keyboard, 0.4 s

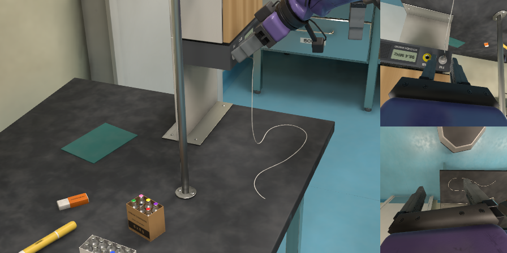R 344 503 1293, 0 100 0, -22 0 -97, 94. L 91 519 1215, -68 67 30, -40 0 -92, 36. Camera 764, -2 50 87, 100 4 0

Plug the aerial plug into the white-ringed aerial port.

L> d5 r1 s1 z4
